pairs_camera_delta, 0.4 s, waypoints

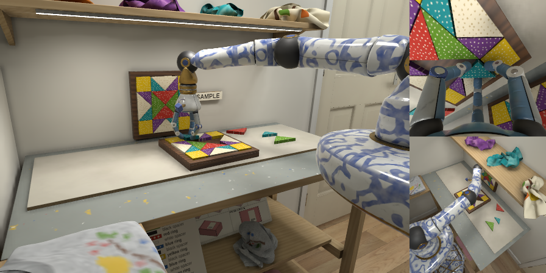R -59 -6 988, -2 96 29, -70 -22 68, 29, tips 0 -22 146, 20 11 146, -20 12 146. Base. Camera 339, 2 -96 -29

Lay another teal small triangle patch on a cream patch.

position x=+0 y=+0 z=+0 grip=+5 thumb thumb_x=+0 thumb_y=-3 thumb_z=+0 index index_x=+2 index_y=+1 index_z=+0 middle middle_x=-1 middle_y=+1 middle_z=+0 | base forward=+0 left=+0 turn_left=+0.0
